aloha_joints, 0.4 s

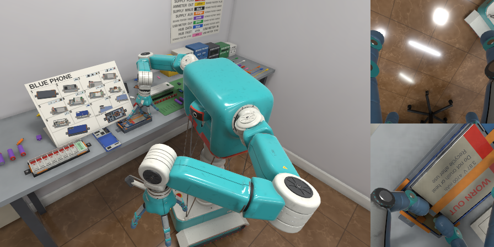R joints 54 67 -49 141 76 -94 150, 334 -240 27, 11 4 -99, 36 -93 0, 14, tips 0 -14 111, 93 0 111, 0 14 111, -94 0 111. L joints 70 89 -51 108 -78 98 -53, 423 413 155, 0 0 -100, 0 -100 0, 126, tips 0 73 123, 73 0 123, 0 -73 123, -73 0 123. Torso joints 322. Base. Camera 500 718 729, -31 -72 -62, -93 36 6
[1.230, 1.562, -0.885, 1.879, -1.357, 1.703, -0.923, 1.00, 0.000, 0.073, 0.123, 0.073, 0.000, 0.123, 0.000, -0.073, 0.123, -0.073, 0.000, 0.123, 0.942, 1.169, -0.849, 2.453, 1.332, -1.636, 2.615, 0.11, 0.000, -0.014, 0.111, 0.093, 0.000, 0.111, 0.000, 0.014, 0.111, -0.094, 0.000, 0.111, 0.322, 0.000, 0.000, 0.000]

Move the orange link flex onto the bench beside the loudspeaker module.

[1.231, 1.561, -0.886, 1.878, -1.357, 1.704, -0.923, 1.00, 0.000, 0.073, 0.123, 0.073, 0.000, 0.123, 0.000, -0.073, 0.123, -0.073, 0.000, 0.123, 0.933, 1.166, -0.857, 2.452, 1.318, -1.630, 2.604, 0.12, 0.000, -0.014, 0.111, 0.096, 0.000, 0.108, 0.000, 0.014, 0.111, -0.097, 0.000, 0.108, 0.322, 0.000, 0.000, 0.000]
